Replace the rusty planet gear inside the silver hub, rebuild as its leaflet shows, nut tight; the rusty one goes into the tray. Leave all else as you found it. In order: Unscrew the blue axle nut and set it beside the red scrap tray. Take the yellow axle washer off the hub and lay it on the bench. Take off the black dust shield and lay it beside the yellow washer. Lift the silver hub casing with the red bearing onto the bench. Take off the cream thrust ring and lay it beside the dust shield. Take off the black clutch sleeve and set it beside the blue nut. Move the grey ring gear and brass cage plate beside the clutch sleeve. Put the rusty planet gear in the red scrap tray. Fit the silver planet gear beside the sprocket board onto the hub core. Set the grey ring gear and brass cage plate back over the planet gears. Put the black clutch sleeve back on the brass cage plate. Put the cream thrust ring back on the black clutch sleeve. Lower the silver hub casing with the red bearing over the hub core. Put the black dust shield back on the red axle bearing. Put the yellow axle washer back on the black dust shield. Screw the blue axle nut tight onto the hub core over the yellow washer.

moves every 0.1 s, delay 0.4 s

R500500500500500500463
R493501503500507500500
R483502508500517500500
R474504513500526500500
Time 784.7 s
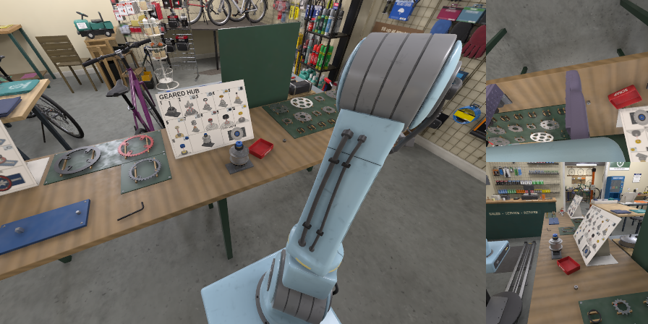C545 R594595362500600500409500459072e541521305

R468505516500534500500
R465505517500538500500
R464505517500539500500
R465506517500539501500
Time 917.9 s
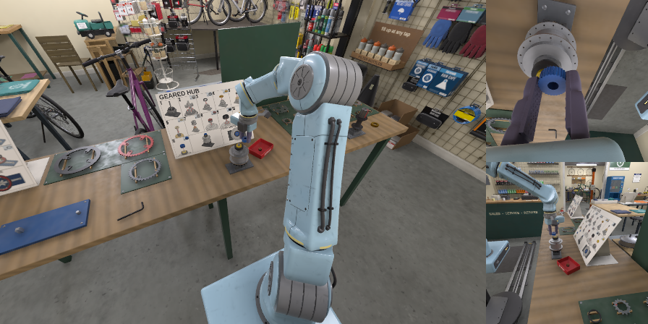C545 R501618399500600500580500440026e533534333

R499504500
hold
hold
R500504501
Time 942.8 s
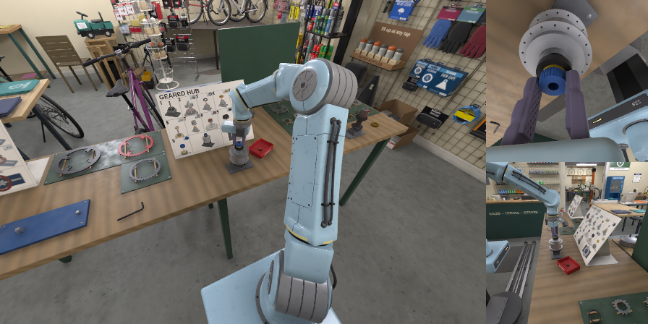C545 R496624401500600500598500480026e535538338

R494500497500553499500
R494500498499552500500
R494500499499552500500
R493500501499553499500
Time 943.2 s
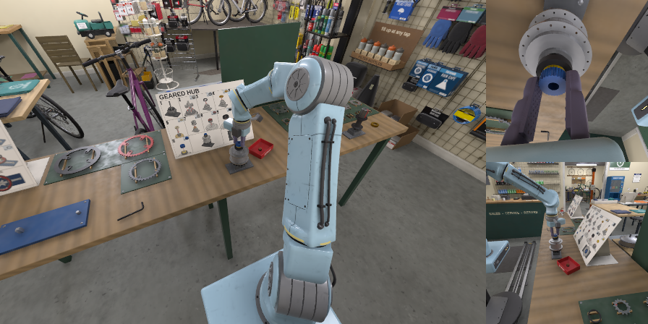C545 R496624399500600500574500433026e531536336

R493500502499553499500
R494500503499555500500
R495500505499554500500
R495500506499555500500
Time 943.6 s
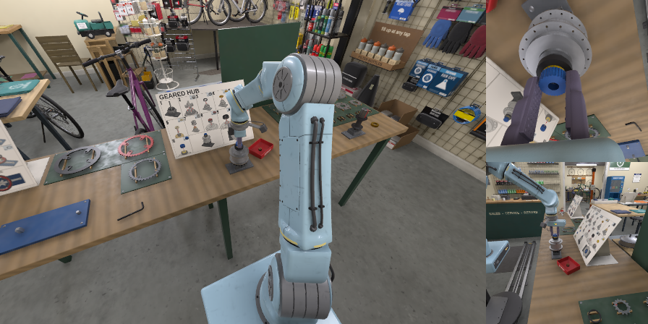C545 R493624398500600501493501400026e522534333

R496500507499556500500
R498500507500556500500
R499500507500555500500e488503502
R501500508499557500500e488504502
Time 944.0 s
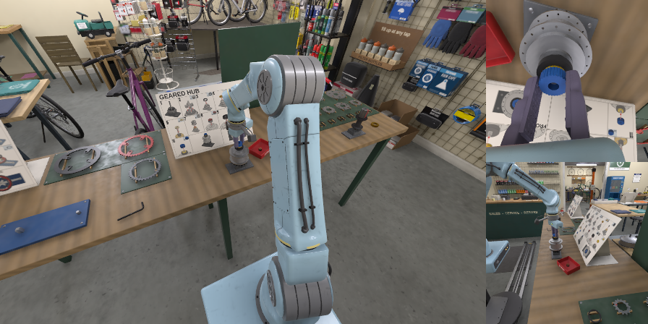C545 R491624399500600500429500430026e517534333

R502500507500557500500e486504501
R503500507500558499500e486504500
R505500505500558499500
R506500504500558500500
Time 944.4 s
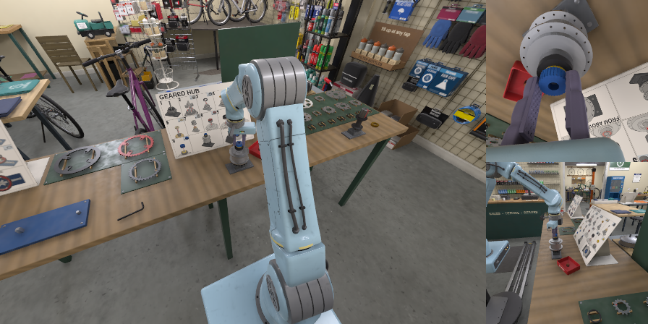C545 R490624401500600500400500508026e510535332

R506500503499558500500
R507500501499558499500
R507500500500557499500
R506500498500558500500
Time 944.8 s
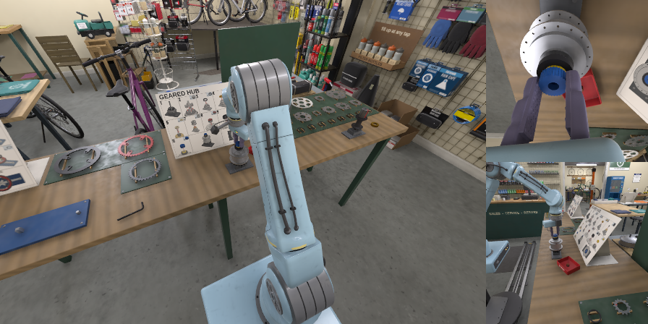C545 R492624404500600500451500587026e503537332

R506500497500558500500
R505500496499556500500
R504500495499551500500
R502500496500544500500
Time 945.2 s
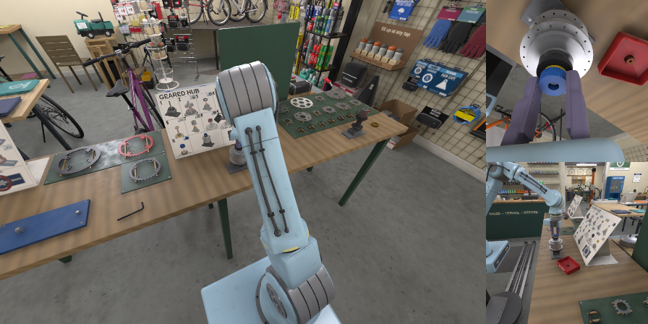C545 R494624404500600500536500593026e496538330

R501500496500535500500
R501500497500528500500
R500500497500524500500
R500500497500521500500
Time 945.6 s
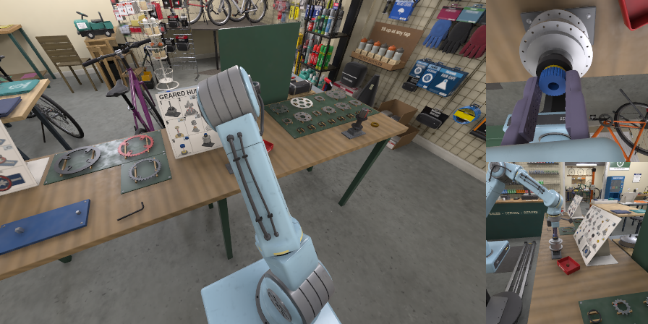C545 R496624403500600500589500545026e490539329

R500500498500520500500
R499500498500520500500
R499500498500520500500e485507498
R499499498500518500500e480511498
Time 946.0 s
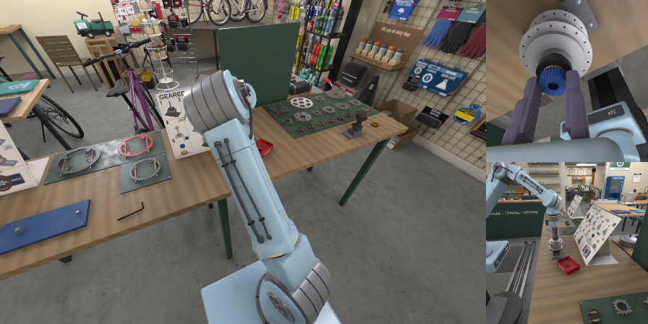C545 R496624401500600500600500500026e485541327

R499499499500511500500
R499499499500505500500
hold
hold
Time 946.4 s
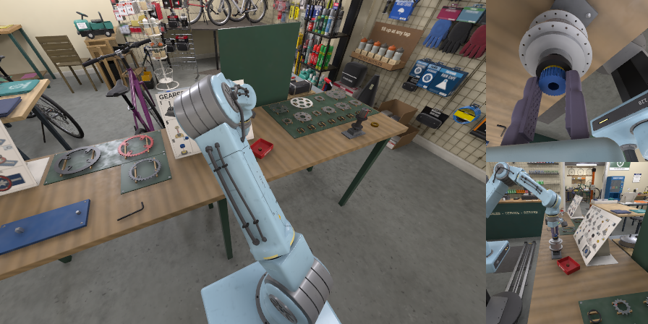C545 R496624400500600500595500469027e478544326

R500499500500501500540e497503500
R501498500500501500540e494504500
R501493499500501500540e494503498
R501486500500500500538e498499497
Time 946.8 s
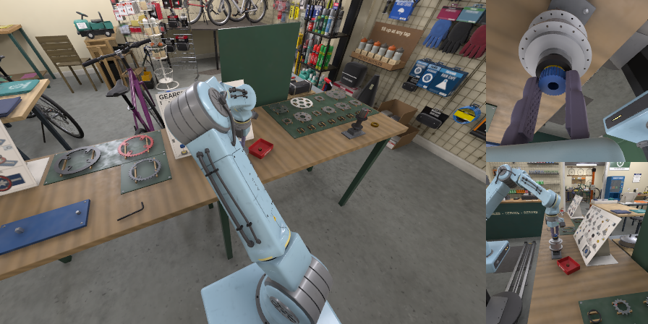C545 R496624400500600500593500463027e476545325

R502473503
R504462507
R508459517
R511462526
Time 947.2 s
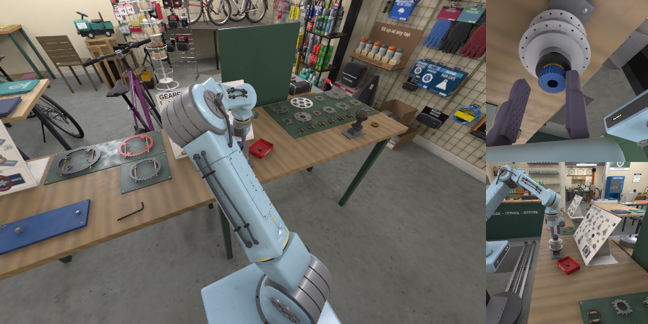C545 R496623400500600500593500462047e475546325

R511473526
R508482521
R504492512
R502498504
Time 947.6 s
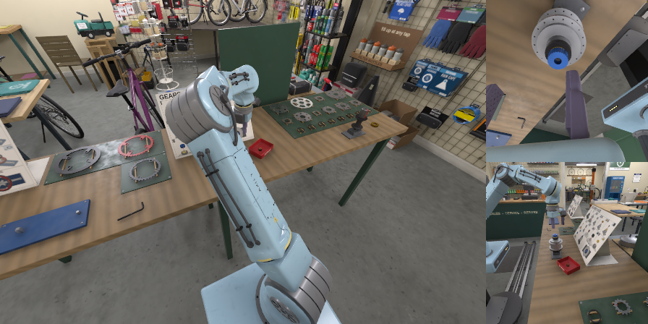C545 R498608404500600500593500462072e479543325

hold
hold
hold
hold
